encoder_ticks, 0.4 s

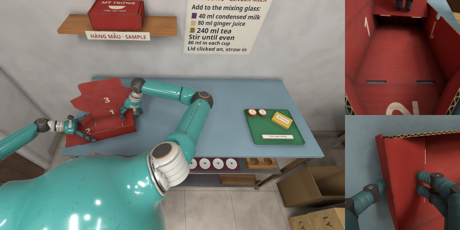R joints 79 60 -60 107 90 -73 -31, 474 -112 62, 0 34 -94, -2 94 34, 42, tips 0 -31 145, 12 28 146, -12 28 146. L joints 54 59 -52 93 135 -47 5, 470 86 26, -1 -92 -40, -100 0 2, 126, tips 0 83 142, 12 -89 139, -12 -84 142. Torso joints 438. Base. Camera -121 -193 833, 57 -16 -80, -24 -97 2
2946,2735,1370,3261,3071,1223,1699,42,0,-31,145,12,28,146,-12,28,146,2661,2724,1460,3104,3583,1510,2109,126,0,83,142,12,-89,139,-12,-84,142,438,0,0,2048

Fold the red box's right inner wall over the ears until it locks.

2963,2709,1348,3233,3052,1197,1690,26,0,-26,145,12,27,146,-12,27,146,2662,2722,1459,3104,3580,1512,2107,126,0,75,146,12,-84,142,-12,-74,147,438,0,0,2048
